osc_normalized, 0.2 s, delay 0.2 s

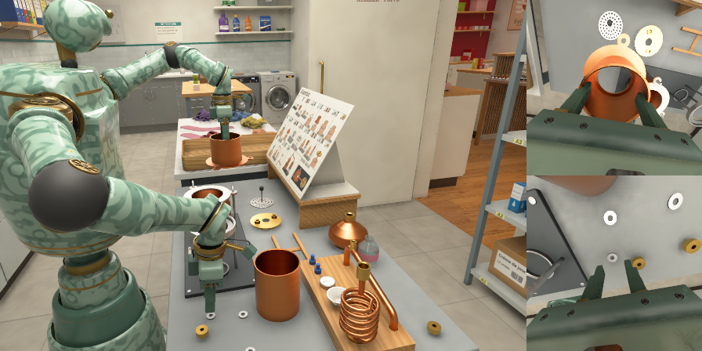R 353 -357 51, -10 0 -100, -1 -100 1, 36. L 464 151 278, 0 1 -100, -2 -100 -1, 78. Base. Camera 355 -977 582, 19 91 -36, 98 -22 -3

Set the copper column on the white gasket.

[0.000, 0.000, 0.000, 0.000, 0.000, 0.000, 0.34, -0.114, -0.259, -0.054, -0.008, 0.001, 0.005, -0.48, 0.000, 0.000, 0.000]
